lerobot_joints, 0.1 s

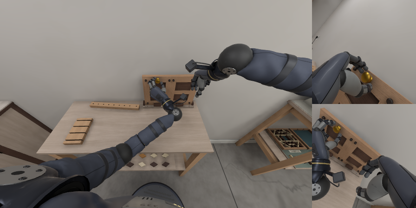R joints 104 39 -89 113 70 -77 65, 532 -87 301, 1 0 -100, 98 22 1, 32, tips 15 24 124, 24 70 125, 6 70 126, -10 40 66, -22 39 60. L joints 30 -3 -42 81 -89 -86 143, 642 114 250, 98 22 1, 20 -86 -47, 35, tips 15 -22 125, 23 -71 126, 7 -72 126, -10 -40 66, -22 -39 60. Torso joints 765. Base. Head 12 47. Camera 128 16 617, 67 14 -73, 21 -98 0
{"right_j1.pos": 103.5, "right_j2.pos": 39.0, "right_j3.pos": -89.4, "right_j4.pos": 113.1, "right_j5.pos": 69.9, "right_j6.pos": -76.9, "right_j7.pos": 64.5, "right_grip.pos": 33, "right_thumb_x.pos": 14.7, "right_thumb_y.pos": 23.6, "right_thumb_z.pos": 124.4, "right_index_x.pos": 23.6, "right_index_y.pos": 70.2, "right_index_z.pos": 125.3, "right_middle_x.pos": 6.0, "right_middle_y.pos": 70.2, "right_middle_z.pos": 125.5, "right_ring_x.pos": -10.0, "right_ring_y.pos": 40.0, "right_ring_z.pos": 65.8, "right_little_x.pos": -21.6, "right_little_y.pos": 38.6, "right_little_z.pos": 59.5, "left_j1.pos": 29.5, "left_j2.pos": -2.9, "left_j3.pos": -41.9, "left_j4.pos": 80.6, "left_j5.pos": -88.6, "left_j6.pos": -85.6, "left_j7.pos": 143.4, "left_grip.pos": 36, "left_thumb_x.pos": 14.9, "left_thumb_y.pos": -21.6, "left_thumb_z.pos": 124.7, "left_index_x.pos": 23.4, "left_index_y.pos": -71.2, "left_index_z.pos": 126.0, "left_middle_x.pos": 6.5, "left_middle_y.pos": -71.8, "left_middle_z.pos": 125.5, "left_ring_x.pos": -10.0, "left_ring_y.pos": -39.8, "left_ring_z.pos": 66.0, "left_little_x.pos": -21.5, "left_little_y.pos": -39.1, "left_little_z.pos": 59.6, "t1.pos": 765.5, "forward.pos": 0.0, "left.pos": 0.0, "turn_left.pos": 0.0, "pan.pos": 12.0, "tilt.pos": 47.0}

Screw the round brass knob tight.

{"right_j1.pos": 103.5, "right_j2.pos": 39.0, "right_j3.pos": -89.4, "right_j4.pos": 113.2, "right_j5.pos": 69.9, "right_j6.pos": -76.9, "right_j7.pos": 64.6, "right_grip.pos": 33, "right_thumb_x.pos": 14.8, "right_thumb_y.pos": 24.3, "right_thumb_z.pos": 124.5, "right_index_x.pos": 23.6, "right_index_y.pos": 70.2, "right_index_z.pos": 125.3, "right_middle_x.pos": 6.0, "right_middle_y.pos": 70.2, "right_middle_z.pos": 125.5, "right_ring_x.pos": -10.1, "right_ring_y.pos": 40.0, "right_ring_z.pos": 65.5, "right_little_x.pos": -21.4, "right_little_y.pos": 38.6, "right_little_z.pos": 59.5, "left_j1.pos": 30.1, "left_j2.pos": -3.4, "left_j3.pos": -42.1, "left_j4.pos": 80.7, "left_j5.pos": -86.1, "left_j6.pos": -87.3, "left_j7.pos": 145.4, "left_grip.pos": 36, "left_thumb_x.pos": 15.3, "left_thumb_y.pos": -22.0, "left_thumb_z.pos": 124.8, "left_index_x.pos": 23.4, "left_index_y.pos": -71.6, "left_index_z.pos": 126.0, "left_middle_x.pos": 6.5, "left_middle_y.pos": -71.8, "left_middle_z.pos": 125.5, "left_ring_x.pos": -10.0, "left_ring_y.pos": -39.8, "left_ring_z.pos": 65.5, "left_little_x.pos": -21.4, "left_little_y.pos": -39.1, "left_little_z.pos": 59.8, "t1.pos": 765.9, "forward.pos": 0.0, "left.pos": 0.1, "turn_left.pos": 0.0, "pan.pos": 12.1, "tilt.pos": 47.0}
